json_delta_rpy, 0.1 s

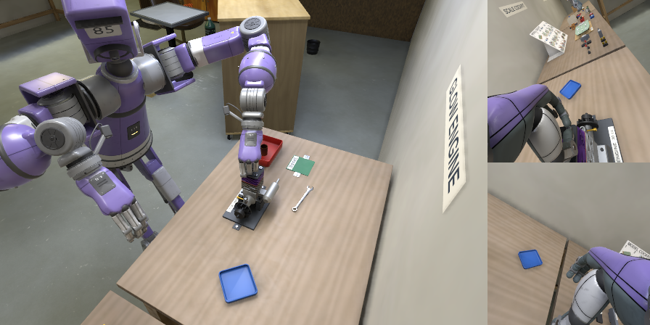R 428 -273 262, 0 0 -100, 100 -1 0, 69, tips 15 5 125, 21 89 125, 4 89 126, -12 89 122. L 480 88 158, 1 0 -100, -55 83 0, 0, tips 17 -36 106, 20 -56 108, 6 -45 63, -10 -42 57. Base. Camera 876 -425 796, -46 58 -68, 79 61 -1

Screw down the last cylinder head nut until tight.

{"left": {"position": {"x": -0.3, "y": -0.3, "z": 0.0}, "rotation": {"roll": -0.2, "pitch": 0.0, "yaw": -8.0}}}
